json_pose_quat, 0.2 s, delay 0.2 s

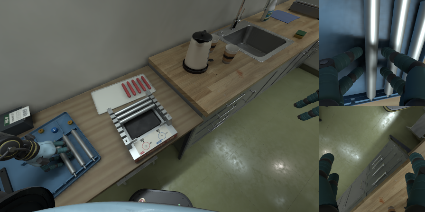R 327 -387 1071, 0 0 -100, 21 98 0, 112, tips 19 -66 131, 19 66 131, -19 66 131, -19 -66 131. L 256 414 764, 16 -13 -98, 75 -62 21, 27, tips 19 22 131, 19 -22 131, -19 -22 131, -19 22 131. Base. Camera 124 6 1347, 59 5 -81, 8 -100 0
{"right": {"position": [0.327, -0.387, 1.071], "rotation": [0.001, 0.105, 0.994, -0.001], "gripper": 0.112, "thumb": [0.019, -0.066, 0.131], "index": [0.019, 0.066, 0.131], "middle": [-0.019, 0.066, 0.131], "ring": [-0.019, -0.066, 0.131]}, "left": {"position": [0.256, 0.414, 0.764], "rotation": [0.095, 0.899, 0.424, 0.044], "gripper": 0.027, "thumb": [0.019, 0.022, 0.131], "index": [0.019, -0.022, 0.131], "middle": [-0.019, -0.022, 0.131], "ring": [-0.019, 0.022, 0.131]}, "base": [0.000, 0.000, 0.000]}

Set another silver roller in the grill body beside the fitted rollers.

{"left": {"position": [0.256, 0.414, 0.761], "gripper": 0.019, "thumb": [0.019, 0.018, 0.131], "index": [0.019, -0.017, 0.131], "middle": [-0.019, -0.018, 0.131], "ring": [-0.019, 0.018, 0.131]}}
